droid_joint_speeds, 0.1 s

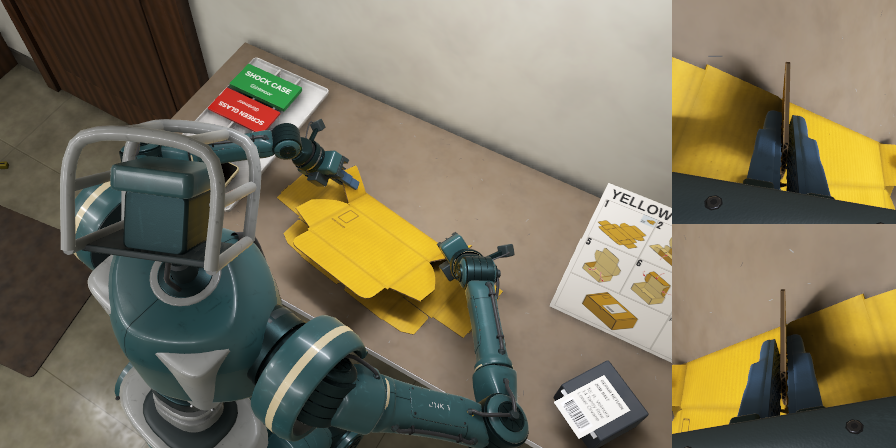R joints 44 47 -63 95 66 -44 -125, 534 -153 43, 43 49 -76, -13 -80 -59, 7. L joints 39 41 -55 94 62 -50 -127, 538 134 44, 42 -49 -76, 12 -80 59, 6. Torso joints 383. Base. Camera -171 -498 1366, 38 37 -84, 65 -76 -4

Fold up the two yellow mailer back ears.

[-0.03, 0.03, -0.01, 0.04, -0.10, 0.10, -0.02, 1.00, -0.02, -0.01, -0.02, 0.07, -0.23, -0.01, 0.13, 1.00, 0.000, 0.000, 0.000, 0.00]
